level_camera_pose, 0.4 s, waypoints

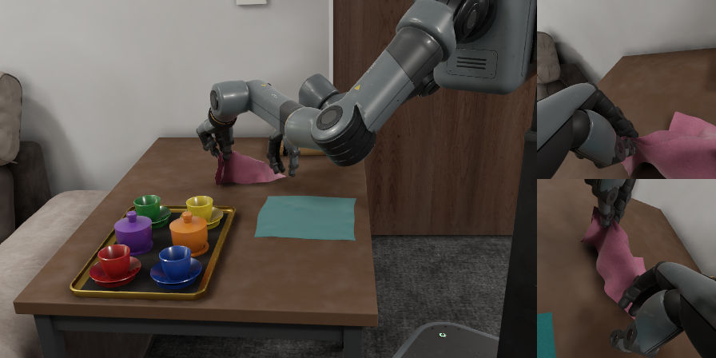R 19 545 1381, 0 99 -11, -66 9 74, 29, tips 17 24 124, 26 69 125, 6 69 125, -13 40 67. L -131 504 1396, 14 97 22, 67 7 -74, 0, tips 15 -39 123, 24 -52 125, 6 -56 122, -14 -43 56. Base. Camera 584, -2 38 92, 100 4 0
R505636595500599489434509574029t500500500i500500500m500500500r500500500 L467626599514597522567507426000t500500500i500500500m500500500r500500500 B500500500

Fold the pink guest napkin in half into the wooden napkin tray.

R501631608497599485425508565015t500507500i499492500m500492500 L467626599513597522567508426000t505479491i499517493m500505497
